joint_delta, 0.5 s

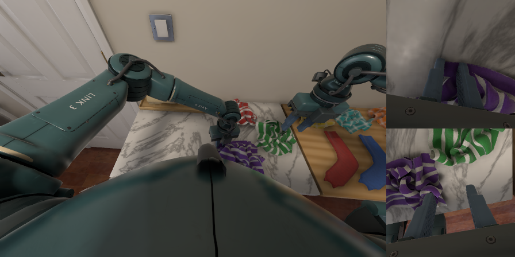R joints 113 68 -115 119 -84 83 -131, 384 -298 1032, -1 1 -100, 0 -100 -1, 41. L joints 85 -6 -117 78 -88 62 -80, 399 -89 854, -1 -2 -100, 26 -96 2, 18. Torso joints 458. Base. Head 6 54. Camera 101 7 1376, 58 6 -81, 10 -100 0

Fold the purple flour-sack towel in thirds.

R500500500499500500499500 L496497499492504505494497 B500500500 E500500
